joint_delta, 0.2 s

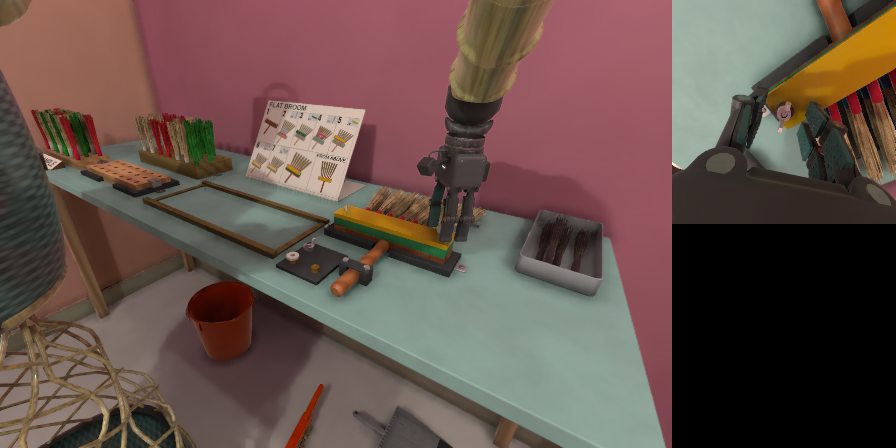R joints 136 53 24 101 -67 -61 -113, 717 -472 84, 0 0 -100, 65 76 0, 50. Torso joints 621. Base. Camera 175 -690 355, 65 62 -45, 70 -72 2

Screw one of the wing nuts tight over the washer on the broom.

R501501499501500500500460 B500500500
